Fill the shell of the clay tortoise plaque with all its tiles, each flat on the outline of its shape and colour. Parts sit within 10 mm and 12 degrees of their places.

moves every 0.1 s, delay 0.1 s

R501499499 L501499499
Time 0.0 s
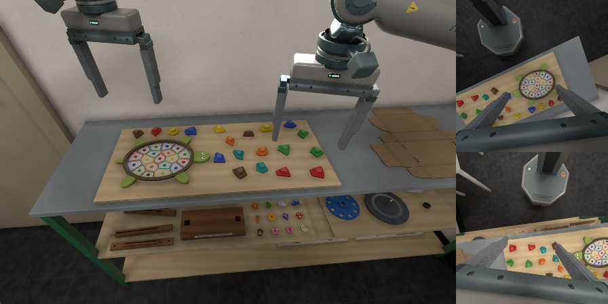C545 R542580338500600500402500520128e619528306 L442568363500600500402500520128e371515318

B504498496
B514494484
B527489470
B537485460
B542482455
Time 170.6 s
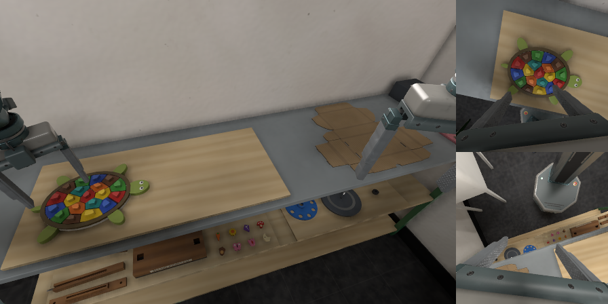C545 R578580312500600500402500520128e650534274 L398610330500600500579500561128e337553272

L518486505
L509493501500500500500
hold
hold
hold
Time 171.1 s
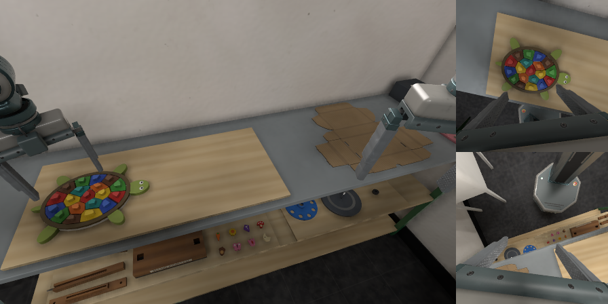C545 R578580312500600500402500520128e650534274 L403607332500600500579500561128e339550277

hold
hold
hold
hold
hold
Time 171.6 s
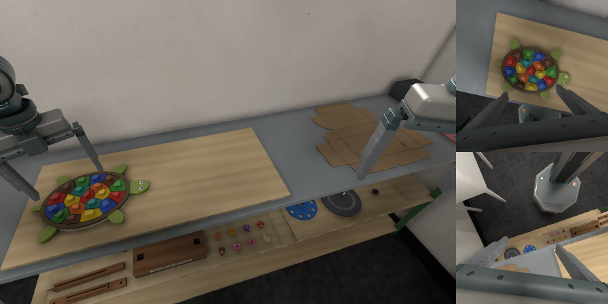C545 R578580312500600500402500520128e650534274 L403607332500600500579500561128e339550277

hold
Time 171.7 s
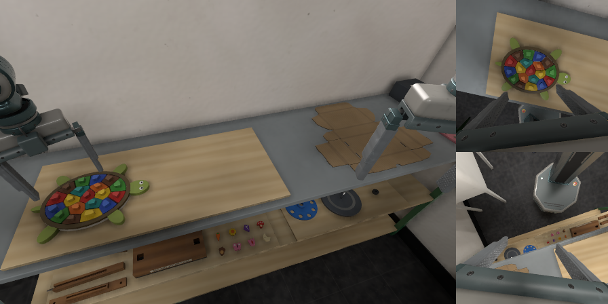C545 R578580312500600500402500520128e650534274 L403607332500600500579500561128e339550277

L500499499
done
